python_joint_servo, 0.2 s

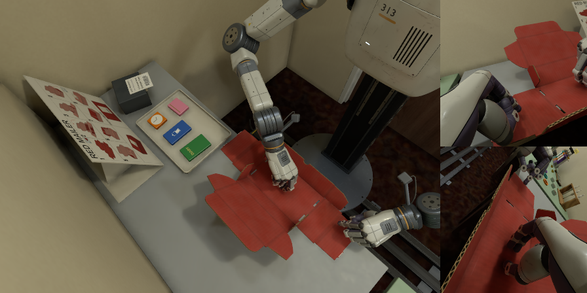R joints 34 36 -65 109 51 -51 -26, 437 -25 838, 21 1 -98, 12 99 4, 21, tips 15 31 123, 23 66 124, 6 67 125, -10 41 60, -21 41 54. L joints 5 68 -58 117 -66 -22 147, 416 192 857, 32 -56 -76, -90 6 -42, 0, tips 21 -44 81, 17 -48 125, 6 -43 75, -10 -40 67, -22 -39 60. Torso joints 764. Base. Camera 760 143 1725, -27 -39 -88, -74 67 -8
right.servo_j([0.589, 0.623, -1.126, 1.900, 0.884, -0.897, -0.462])
right.gripper.move(0.021)
right.move_thumb(0.015, 0.031, 0.123)
right.move_index(0.023, 0.066, 0.124)
right.move_middle(0.006, 0.067, 0.125)
right.move_ring(-0.010, 0.041, 0.060)
right.move_little(-0.021, 0.041, 0.054)
left.servo_j([0.093, 1.180, -1.019, 2.044, -1.147, -0.389, 2.567])
left.gripper.move(0.000)
left.move_thumb(0.021, -0.044, 0.081)
left.move_index(0.017, -0.048, 0.125)
left.move_middle(0.006, -0.043, 0.075)
left.move_ring(-0.010, -0.040, 0.067)
left.move_little(-0.022, -0.039, 0.060)
torso.move(0.764)
base.move(0.000, 0.000, 0.000)

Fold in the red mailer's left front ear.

right.servo_j([0.585, 0.620, -1.136, 1.875, 0.876, -0.899, -0.472])
right.gripper.move(0.026)
right.move_thumb(0.016, 0.027, 0.124)
right.move_index(0.024, 0.068, 0.125)
right.move_middle(0.006, 0.068, 0.125)
right.move_ring(-0.010, 0.041, 0.061)
right.move_little(-0.021, 0.040, 0.055)
left.servo_j([-0.101, 1.182, -0.988, 2.057, -1.526, -0.554, 2.814])
base.move(0.000, 0.000, 0.001)
